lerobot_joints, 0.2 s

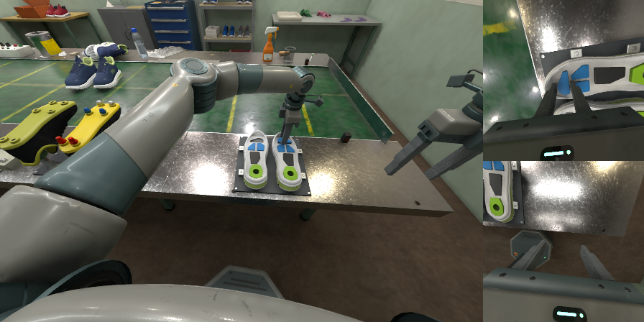R joints -44 110 58 126 -72 91 -129, 441 -393 206, 0 0 -100, 0 -100 0, 88. L joints 95 -4 -104 58 -81 79 155, 699 -103 56, 5 0 -100, -100 -6 -5, 34. Torso joints 708. Base. Head 8 49. Camera 132 8 543, 64 9 -76, 14 -99 0
{"right_j1.pos": -44.1, "right_j2.pos": 109.8, "right_j3.pos": 58.0, "right_j4.pos": 125.5, "right_j5.pos": -71.8, "right_j6.pos": 91.5, "right_j7.pos": -128.7, "right_grip.pos": 69, "left_j1.pos": 95.0, "left_j2.pos": -4.4, "left_j3.pos": -103.8, "left_j4.pos": 58.5, "left_j5.pos": -81.0, "left_j6.pos": 79.3, "left_j7.pos": 155.4, "left_grip.pos": 27, "t1.pos": 707.9, "forward.pos": 0.0, "left.pos": 0.0, "turn_left.pos": 0.0, "pan.pos": 8.0, "tilt.pos": 49.4}

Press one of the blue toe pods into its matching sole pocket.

{"right_j1.pos": -44.0, "right_j2.pos": 109.7, "right_j3.pos": 58.0, "right_j4.pos": 125.5, "right_j5.pos": -71.7, "right_j6.pos": 91.5, "right_j7.pos": -128.7, "right_grip.pos": 69, "left_j1.pos": 95.1, "left_j2.pos": -5.2, "left_j3.pos": -102.9, "left_j4.pos": 55.5, "left_j5.pos": -79.2, "left_j6.pos": 81.4, "left_j7.pos": 153.2, "left_grip.pos": 27, "t1.pos": 708.0, "forward.pos": 0.0, "left.pos": 0.0, "turn_left.pos": 0.0, "pan.pos": 7.9, "tilt.pos": 49.4}
